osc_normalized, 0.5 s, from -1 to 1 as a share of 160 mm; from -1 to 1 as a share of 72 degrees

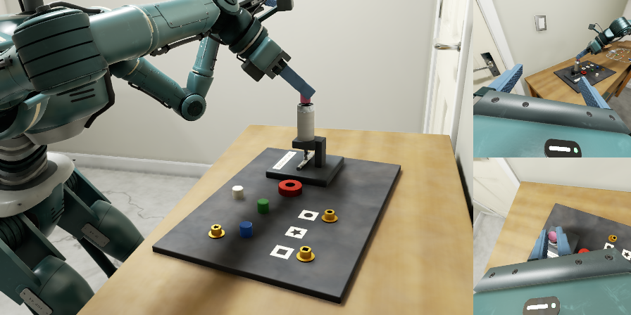R 567 -77 171, 68 20 -70, 28 -96 0, 17. L 452 294 269, 66 -75 -8, -73 -62 -26, 110. Base. Camera 591 -880 380, -17 91 -39, 98 16 -6

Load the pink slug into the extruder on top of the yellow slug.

[-0.001, 0.003, -0.062, 0.000, 0.000, 0.000, 0.73, 0.000, 0.000, 0.000, 0.000, 0.000, 0.000, -1.00, 0.000, 0.000, 0.000]
